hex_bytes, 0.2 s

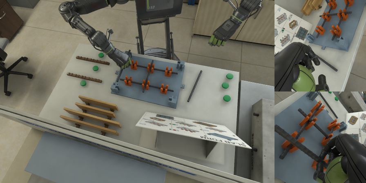R -155 818 569, -4 99 -13, 96 1 -28, 0, tips 18 36 105, 19 57 107, 7 45 63, -10 42 56, -22 42 51. L 349 722 620, 1 100 0, 83 0 55, 12, tips 17 -28 106, 17 -67 108, 6 -44 74, -10 -40 66, -22 -39 59. Base. Camera 916, -8 89 44, 100 9 0

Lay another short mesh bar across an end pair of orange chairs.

81594187380081D7FDFFF8008008008008008008008008008008008008008008007FA803803800800800DE3800800800800800800800800800800800800800800800800800800
